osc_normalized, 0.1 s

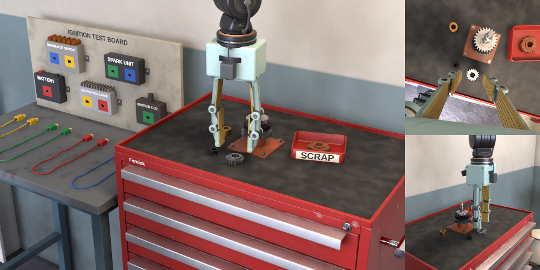R 641 -420 65, 1 0 -100, 17 -98 0, 69. Camera -540 -1106 693, 76 50 -41, 55 -84 -1

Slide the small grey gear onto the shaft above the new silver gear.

[0.002, -0.003, -0.018, 0.000, 0.000, 0.000, 0.22]
